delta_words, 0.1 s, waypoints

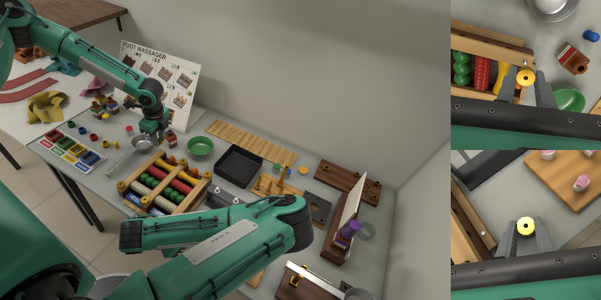R -58 760 342, 62 71 34, 48 0 -88, 24. L -205 667 663, 0 100 0, 44 -1 90, 26. Base. Camera 780, 5 73 69, 100 -6 0

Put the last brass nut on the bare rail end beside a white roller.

R down 2 tipaway 0 open 9 L away 1 cw 1 close 25 B500500500
